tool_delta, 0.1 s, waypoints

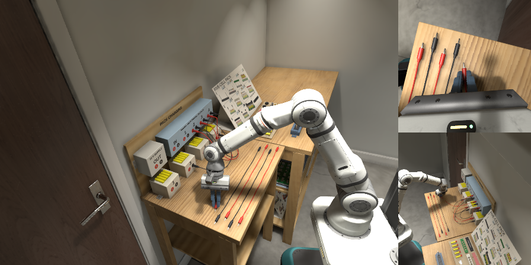R -25 805 676, -7 94 -34, -98 0 20, 9. Base. Camera 821, -7 55 83, 99 12 0

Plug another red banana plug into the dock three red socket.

R500500487500500500491 B499500500
